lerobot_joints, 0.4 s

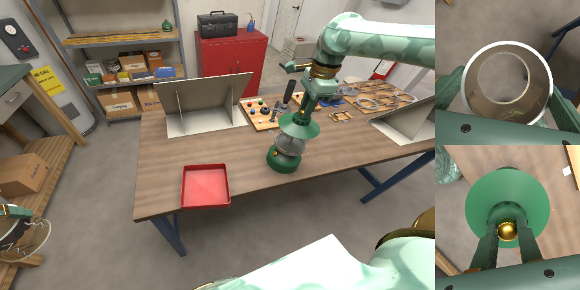R joints 129 69 -127 96 133 -103 165, 442 -442 1120, 0 0 -100, 93 -36 0, 25. L joints 41 84 -46 126 88 -88 -95, 406 407 1035, 36 10 -93, 26 -96 0, 103. Torso joints 406. Base. Head -20 47. Camera 119 -27 1443, 64 -23 -73, -34 -94 0
{"right_j1.pos": 129.0, "right_j2.pos": 69.2, "right_j3.pos": -127.0, "right_j4.pos": 95.9, "right_j5.pos": 133.3, "right_j6.pos": -102.7, "right_j7.pos": 165.5, "right_grip.pos": 23, "left_j1.pos": 40.9, "left_j2.pos": 84.1, "left_j3.pos": -46.1, "left_j4.pos": 126.1, "left_j5.pos": 87.7, "left_j6.pos": -87.5, "left_j7.pos": -95.3, "left_grip.pos": 94, "t1.pos": 406.4, "forward.pos": 0.0, "left.pos": 0.0, "turn_left.pos": 0.0, "pan.pos": -20.1, "tilt.pos": 47.1}

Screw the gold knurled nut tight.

{"right_j1.pos": 128.8, "right_j2.pos": 69.2, "right_j3.pos": -126.8, "right_j4.pos": 95.9, "right_j5.pos": 133.4, "right_j6.pos": -102.8, "right_j7.pos": 164.5, "right_grip.pos": 33, "left_j1.pos": 40.9, "left_j2.pos": 84.1, "left_j3.pos": -46.1, "left_j4.pos": 126.2, "left_j5.pos": 87.7, "left_j6.pos": -87.6, "left_j7.pos": -95.2, "left_grip.pos": 85, "t1.pos": 406.5, "forward.pos": 0.0, "left.pos": 0.0, "turn_left.pos": 0.0, "pan.pos": -19.9, "tilt.pos": 47.2}
